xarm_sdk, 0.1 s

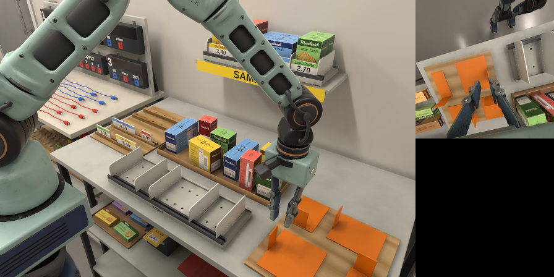R 409 -373 132, 1 0 -100, 2 100 0, 24. Base. Camera -111 -559 665, 67 52 -52, 61 -79 -1
arm.set_servo_cartesian([409.3, -373.3, 132.4, 179.9, 0.7, 178.9])
arm.set_gripper_position(148)
base.move(0.0, 0.0, 0.0)

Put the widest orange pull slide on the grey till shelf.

arm.set_servo_cartesian([410.6, -363.1, 120.4, 179.6, 0.4, 178.9])
base.move(0.0, 0.2, 0.0)
